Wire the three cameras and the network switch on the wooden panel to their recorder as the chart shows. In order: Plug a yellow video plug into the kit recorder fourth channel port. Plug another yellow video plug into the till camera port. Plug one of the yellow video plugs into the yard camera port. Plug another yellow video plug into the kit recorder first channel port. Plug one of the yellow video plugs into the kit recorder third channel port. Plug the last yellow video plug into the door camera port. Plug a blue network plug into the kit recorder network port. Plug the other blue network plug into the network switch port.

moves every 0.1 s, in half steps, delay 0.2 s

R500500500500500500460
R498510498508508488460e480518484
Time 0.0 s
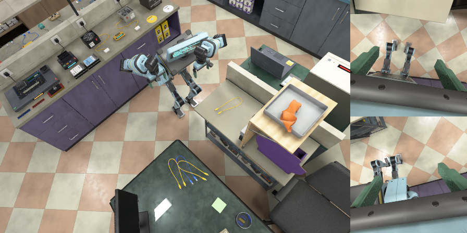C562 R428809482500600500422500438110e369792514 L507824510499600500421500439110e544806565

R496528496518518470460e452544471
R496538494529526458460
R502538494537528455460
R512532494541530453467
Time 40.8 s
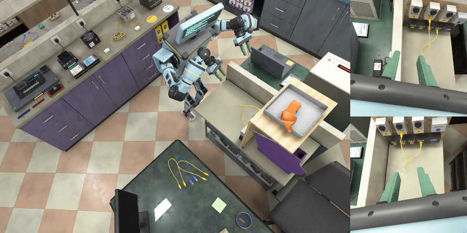C562 R539792468555575463444501417035e462798448 L586792514536574444416500445034e607798590

B512463478
B512463478
B512463478
B512464478
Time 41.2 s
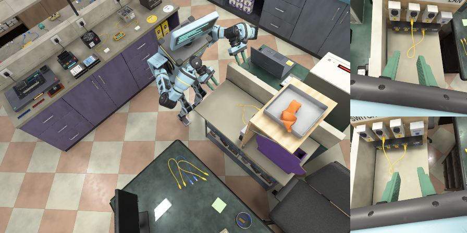C562 R524792450553575460439501421035e446798435 L574792493533574442413500451034e599798567

B512465479
B511466480
B510469482
B509473484
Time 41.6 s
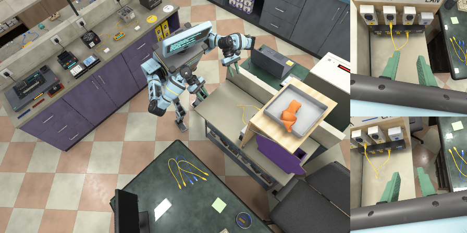C562 R507792432550575456434501425035e429798422 L560792471529574440410500457034e590798544

B508476486
B507480488
B506484490
B504489493
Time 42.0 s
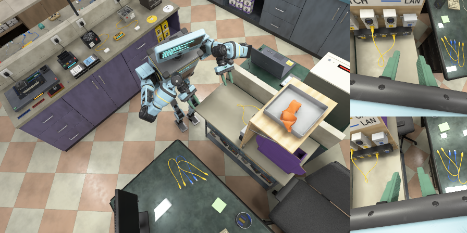C562 R494792419548575454430501428035e415798413 L548792456526574438408500461034e582798527

B502493496
hold
B502497498
B506492495
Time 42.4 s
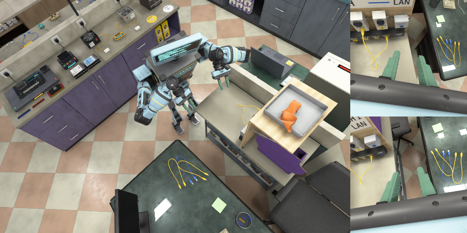C562 R488792413547575453429501430035e408798409 L542792449524575438407500463034e579798519

L500500496 B510486491
B512481488
B515477485
B518473483
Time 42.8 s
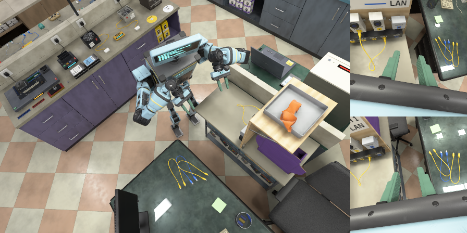C562 R485792410546575452427500431035e405798406 L540792445523574437406499465034e577798514

B520470481
B522467479
B523465477
B523464476
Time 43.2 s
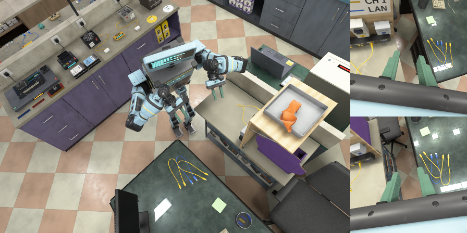C562 R473792395544575450424500435035e393798396 L530792427520574436405499470034e570798495

B524463476
B524463476
B523464477
B522466478
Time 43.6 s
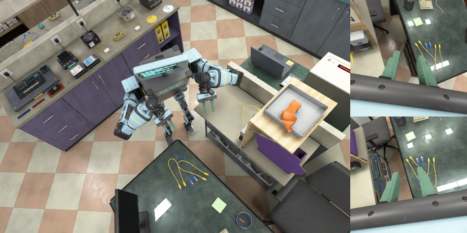C562 R454792376540575447420501441035e375798383 L514792404515574435403500477034e559798469

B521468479
B519471481
B517475483
B514479486
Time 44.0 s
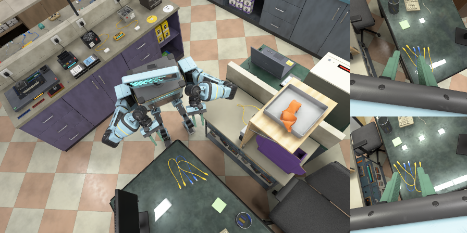C562 R436792360536575444416501446035e357798372 L497792383511574434401500483034e546798445

B511483489
B508488493
B505494496
hold
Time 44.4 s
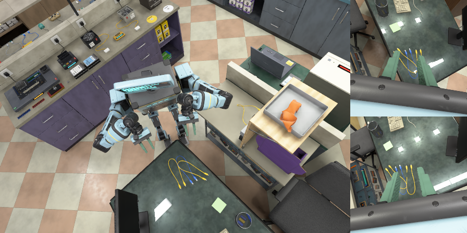C562 R423792350534575443413501450035e345798365 L485792371508575434401500488034e537798430

hold
hold
hold
hold
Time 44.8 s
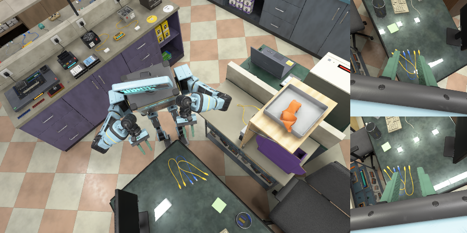C562 R422792348533575442413501451035e343798364 L484792369507574434401500488034e536798427

hold
hold
hold
hold
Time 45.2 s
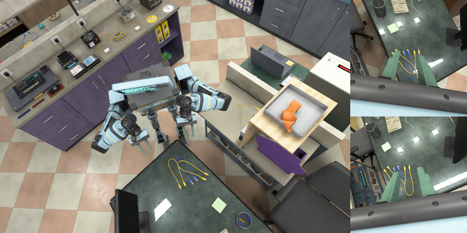C562 R421792348533575442413501451035e343798364 L484792369507574434401500488034e536798427

R506512494e492496502 L504510494e508496510
R514528490e486492504 L510524488500498500500e518496520
R522548482e484494504 L520544480500496500500e524498528
R530568474500502500500e494512498 L526560472500496500500e524516524
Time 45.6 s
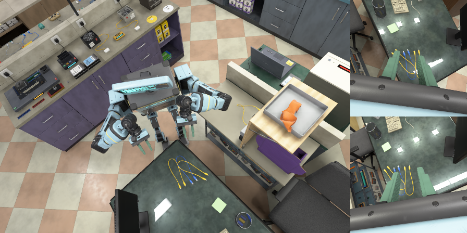C562 R422793348533575442413501451035e343798364 L484793368507574434401500488034e537797428

R536582469498502500500e508534492 L533572464500496500500e520532516
R541592467e518544490 L535580461500494500500
R538596469500502500500 L537584461500494500500
R534598471500502500500 L537582461500494500500
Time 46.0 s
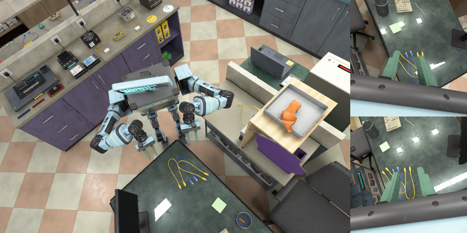C562 R428807343532574442412500452035e342800364 L489805363510575434401500485034e542801433

R530602476 L535582461498494498500
R524604480 L535582461498494498500
R520604482 L535582463500494500500
R520606482498502500500 L535582463500494500500
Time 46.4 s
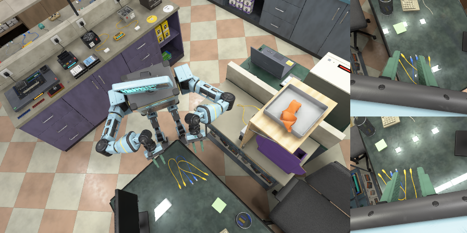C562 R436828336532575442412500452035e346812362 L497823354513574434402500480034e544811435

R520604484 L533574464500494500500
R520604484 L528566468500496500500
R520606484 L518548478
R518606484 L512532486500498500500
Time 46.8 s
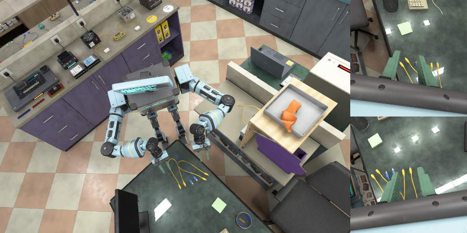C562 R441851332531574441412500453035e348825363 L505840345516575435403500476034e545821436

R518606484e518546510 L506514494
R518604484500502500500e520542510
R516598486e522544514 L500498500
R514592490e520544514
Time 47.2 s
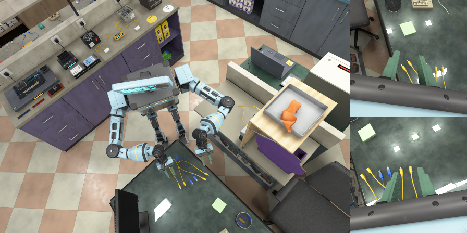C562 R445875328531574441412500453035e351837365 L508848342517575436403500474034e544825436

R508580490e514536514 L500500500
R504566494e512530512
R504542496
R502532498
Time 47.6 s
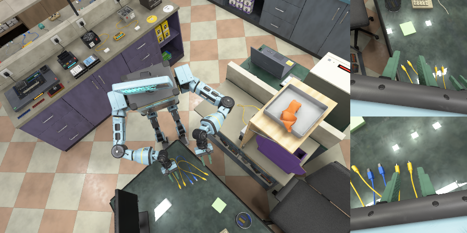C562 R448895325531575441411500454035e356846368 L508848342517575436403500474034e544825436

R500514498
hold
hold
R504504494
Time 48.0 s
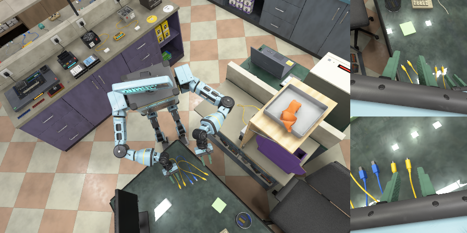C562 R449902324531574441411500454035e357850370 L508848342517575436403500474034e544824436

R508512488
R512520480500498500500
R514526474
R514530474
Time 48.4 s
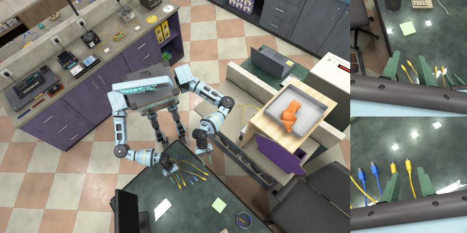C562 R450903323531574441411500454035e358850370 L508848342517575436403500474034e544824436

R512530480
R508526488
R504524496500498502500
R500518498
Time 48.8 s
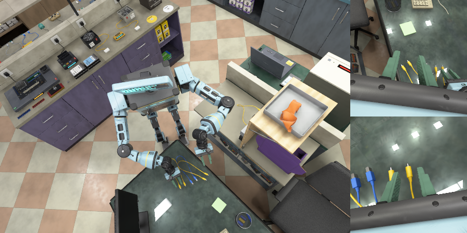C562 R453909318531574441411500454035e363852371 L508848342517575436403500474034e544824436

R498512498
hold
hold
R500500502500500500466
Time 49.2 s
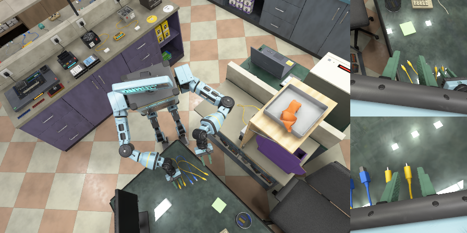C562 R453913317531575441412499453035e365854372 L508848342517575436403500474034e544824436

hold
hold
hold
hold
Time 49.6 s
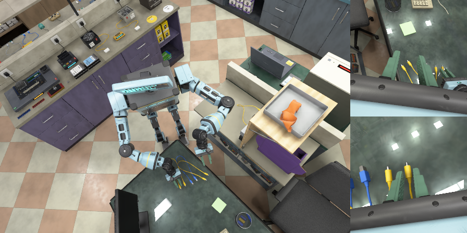C562 R453913317531575441412499453013e365854372 L508848342517575436403500474034e544824436

hold
R500490500 L488506498498498500500
R500478500e494486492 L472512494498496500500
R492464500e484480488 L448522489500494500500
R480456500e470478488 L432532485500492500500
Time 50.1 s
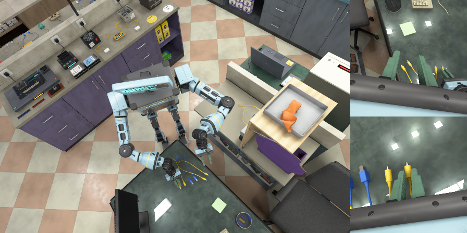C562 R453913317531575441412499453012e365853372 L507848342517574435404500474034e544825435

R462458505500500498500e452480489 L418540483500490500500
R444462509e436482491 L410546481500488500500
R428472511e422484497 L410554483500488500500
R416478513e414486505 L414562485500488500500
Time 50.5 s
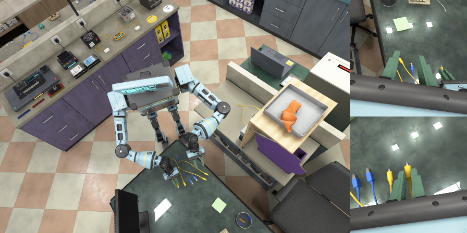C562 R449904318532574441412500453012e358849369 L493855338521574437405500468034e535828426

R412482515e410484511 L420568485500490500500
R412486515e412484515 L424574485498492500500
R418490513e420484517 L430578485498492500500
R428488511e432484519 L432578485500492500500
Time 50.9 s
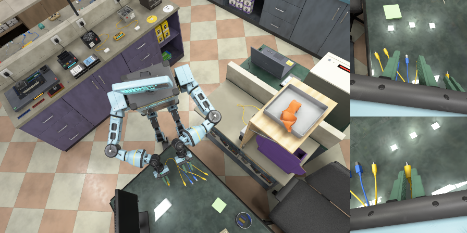C562 R431899321532574441412500453012e340846370 L475868335527574439408500460034e519835416

R448492509e450486515 L444576487500492500500
R468496506 L460574489
R484498502 L478572492500498500500
L492558492
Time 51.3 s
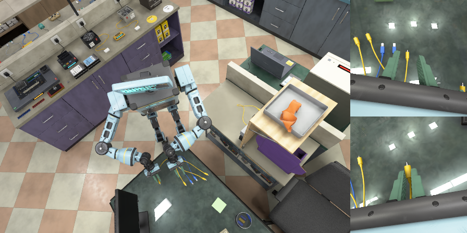C562 R416896324532574441412500453012e325842374 L460885331531574440411500454034e504843411

L498544496
L500530498
L500514500
hold
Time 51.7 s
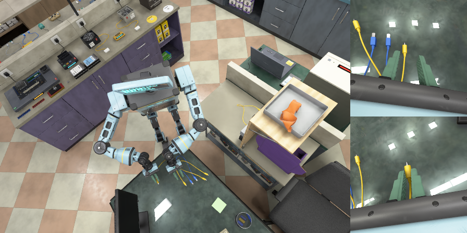C562 R414896324532574441412500453012e323842375 L458897330532574441412500453034e497850412

hold
hold
L504508494500496500500
L508516488500490500500e484498496
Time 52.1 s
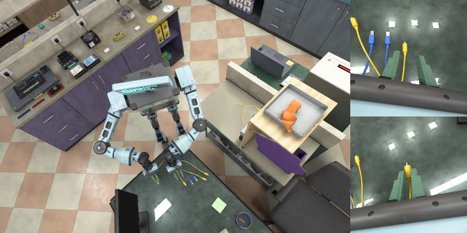C562 R414896324532574441412500453012e323842375 L458900330532574441412500453034e497850412

L514526480500484500500e470500494
L520534474500480500500e460504495
L518540476500480502500
L516538480500484500500
